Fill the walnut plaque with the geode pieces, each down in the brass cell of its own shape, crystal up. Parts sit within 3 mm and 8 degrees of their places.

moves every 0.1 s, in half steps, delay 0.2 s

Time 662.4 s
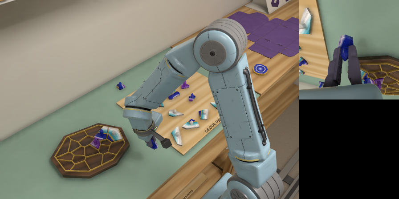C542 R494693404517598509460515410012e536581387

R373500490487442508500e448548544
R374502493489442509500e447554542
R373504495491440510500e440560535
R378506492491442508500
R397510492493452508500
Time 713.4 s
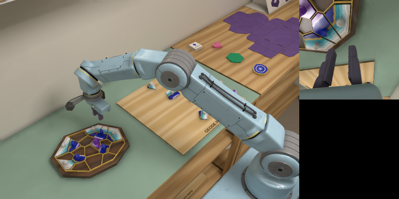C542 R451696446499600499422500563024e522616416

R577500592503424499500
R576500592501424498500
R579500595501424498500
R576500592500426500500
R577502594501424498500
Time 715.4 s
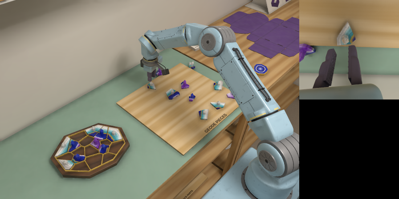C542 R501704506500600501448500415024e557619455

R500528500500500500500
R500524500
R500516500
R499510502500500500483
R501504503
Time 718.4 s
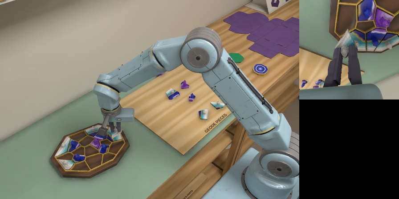C542 R467693418501600499400501504012e535597408

R481514450500518500500
R488510471500510500500
R495506490
R497502497
hold
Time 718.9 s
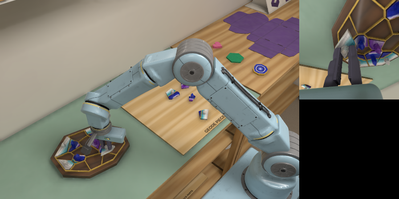C542 R461697403501600500402501522012e528599397

hold
R501512503499500502500
R501524503
R499534502
R500538500
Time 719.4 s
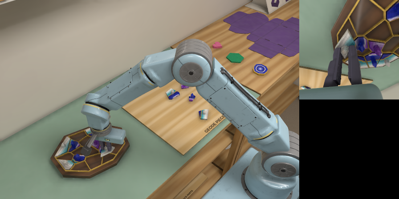C542 R461698403500600499402500522012e528600397

R500534500
R500528500
R500520500
R500512500
R500508500
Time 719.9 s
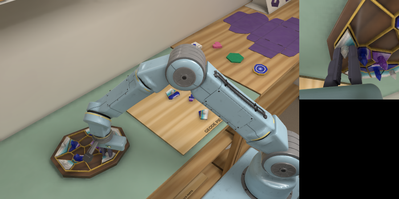C542 R461707403500600499402500522012e524604398

R500506500500498500510
R500502500500498500506
R499500502500500500500
hold
hold
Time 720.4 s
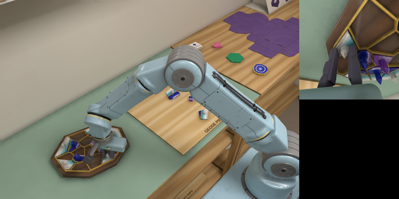C542 R461709403500600499402500521018e524605398

hold
R498488499
R498474499
R498460499
R501450503
R510454514e526476510
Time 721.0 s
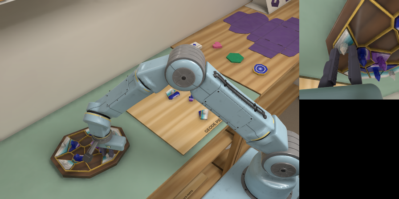C542 R460706403500600499402500521018e525604398

R520464530500500500506
R536480552
R549494568500502500500
R562500589
R571500601
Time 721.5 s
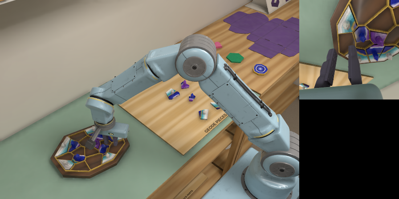C542 R465695410500600499402500521024e532597401

R574500604500502500500
R573500606
R572500603501502498500
R573500606e544496552
R573500606e545498555
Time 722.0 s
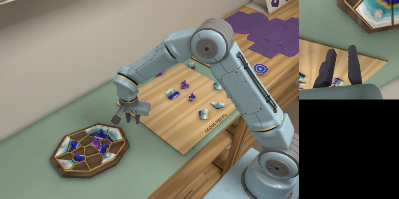C542 R483695437500600499403500523024e543592414

R575500606500502500500e544500552
R572504603e541506549
R572508603502502501500e538512550
R572514603
R571520601501502498500
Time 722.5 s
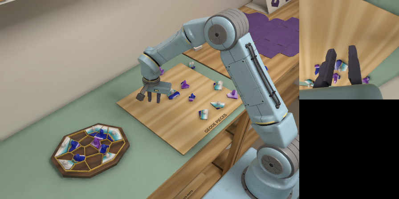C542 R504696466500600499403500524024e555593428

R560522587
R547522568
R533518546
R520514530502502501500
R508506513
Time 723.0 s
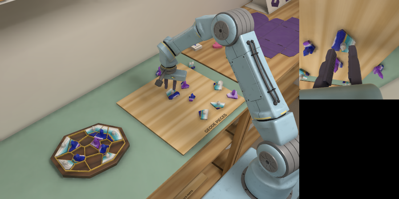C542 R522701492500600500403501525024e563600443

hold
R500500500
hold
R500502500
R501508498497500501500
R503516497496500501500
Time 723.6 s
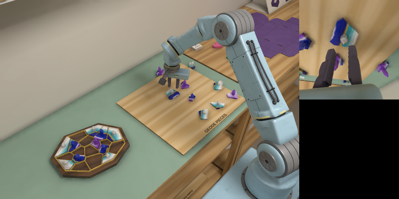C542 R524703495500600501403500526024e564600444

R503524497
R501528498
R500526500
R500522500
R500516500
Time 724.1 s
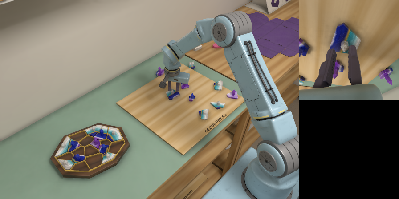C542 R524708494500600499403500526024e563603446

R503510499499500502483
hold
R503502499500500500500
hold
R502500501
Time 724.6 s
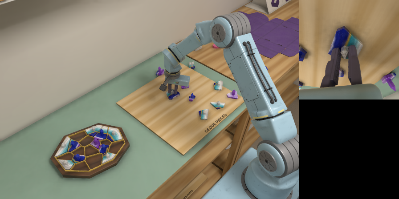C542 R525711494499600498403499526013e563605447

hold
hold
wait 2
R500488500
R499472497
R496454494500496500500
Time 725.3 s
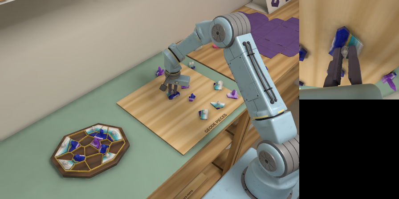C542 R525711494499600498403500526012e563605447

R491444489500488500500
R479440472500476500500
R465444453500462500500e508466469
R448458433500444500500e500472468
R437476421502432501500e491480470
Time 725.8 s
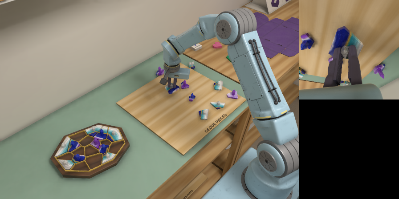C542 R523699491499600498401499517012e565598442

R431492413502426501500
R429496408500422500500
R429500408500422500500
R430500410500422500500
R430502410500422500500
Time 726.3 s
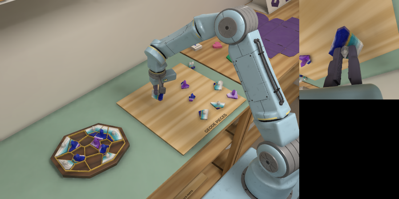C542 R506693469500600499411499454012e562593434

R431502408500422500500
R431500408500424500500
R428498410499424502500
R428500410499424502500e458522488
R429500408500422500500e454526487
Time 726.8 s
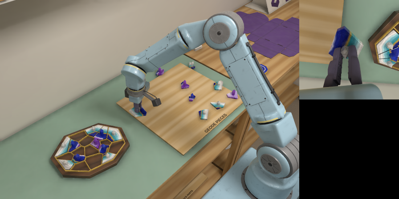C542 R486693444500600499467499406012e552595428

R431500408500422500500
R430500410500422500500
R429502408500422500500
R432504411500426500500
R442510425499436502500
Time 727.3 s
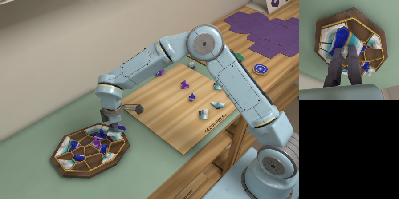C542 R465693416501600499546499411012e535604422

R451514438499446502500
R467514458500464500500
R481510475500480500500
R493506489499490502500
hold
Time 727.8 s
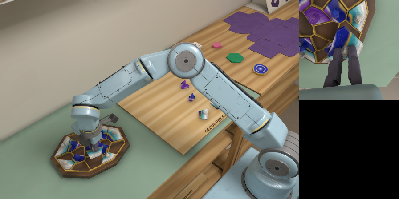C542 R452696399501600499582499443012e525611416

R499498502500500500500
hold
R500500500
R502502501
R500512500
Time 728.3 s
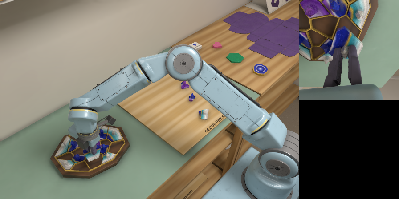C542 R451696398500600499585499447012e524612416

R500522500
R500534500
R500538500e489522509
R500536500e489522509
R500528500
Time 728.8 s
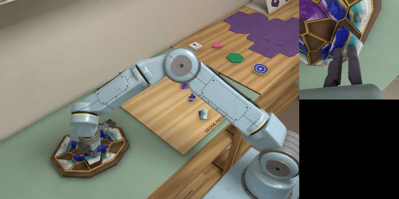C542 R451702398500600499585499447012e523614416

R500518500
R500512500
R500508500
R500506500501500498510
R500504500501500498506
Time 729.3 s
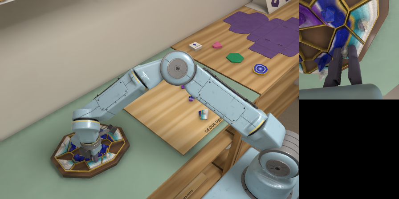C542 R451708398500600499585499447012e521618417

R500502500
hold
hold
hold
R503488499
R503474499
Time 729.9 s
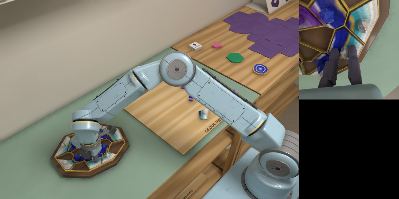C542 R451709398501600499585499447018e521619417

R503458499
R504450501500502500500
R516454509502510501500
R530464518502522501506
R551480531500538500500
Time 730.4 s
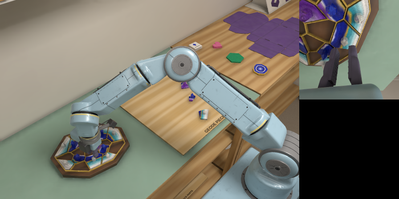C542 R453699398501600500584499445018e524614416

R570494544500552500500
R590500554500566500500e567450528
R601500560500574500500
R607500566500578500500
R609500565500578500500
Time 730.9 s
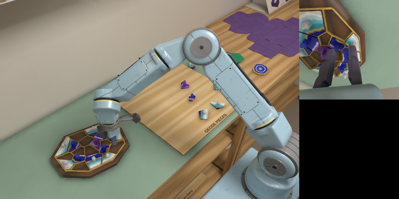C542 R474696411501600500543500410024e541599422

R606500563500578500500
R607500566502578501500
R608500564502578501500
R606500563500578500500
R606500563501578498500
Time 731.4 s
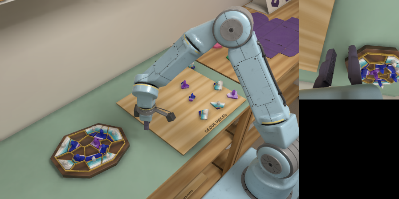C542 R501695428500600501477500403024e557588421

R607500566501578498500
R606502563500578500500
R609508567500580500500e550488508
R608514564500578500500
R600520562500574500500
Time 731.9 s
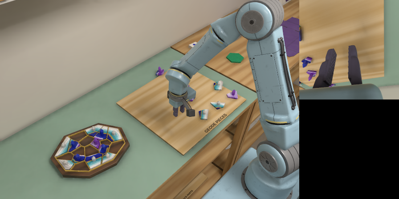C542 R533696447500600500412501452024e575580420

R588524554500564500500
R572524544500554500500
R550518529500536500500
R530512518500522500500
R514506509501510498500
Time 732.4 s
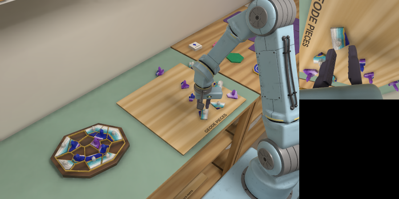C542 R554702460500600500400500503024e581581425

hold
hold
R499508497
R499516497499500502500
R499524497
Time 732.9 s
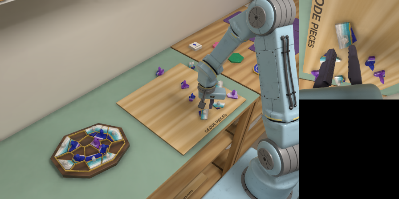C542 R556703461501600500400501510024e581581427

R500528500
R500526500
R500522500
R500516500
R503510499500500500483
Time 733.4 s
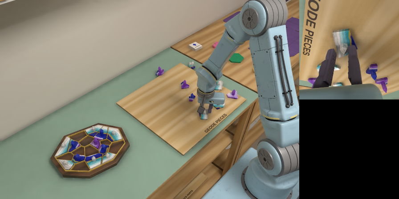C542 R556710461500600500400500510024e579585431

R504504499
hold
hold
hold
hold
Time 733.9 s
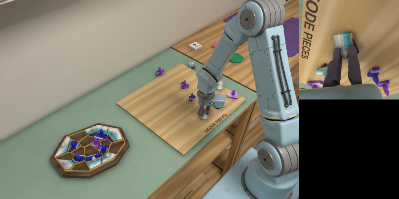C542 R557711461500600500400500510012e578586433

hold
R500486500
R500472500
R494456498500496500500
R485444495500490500500
R463440490500480500500
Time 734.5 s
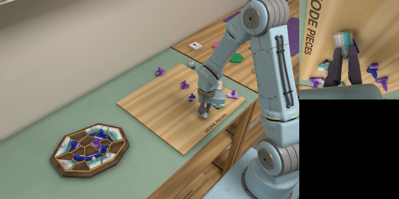C542 R557707461500600500400500510012e579584430

R440446485498468499500
R417464477499456497500
R399480474500446500500e470506501
R386492469500438500500e460516514
R382498468500436500500e450524518
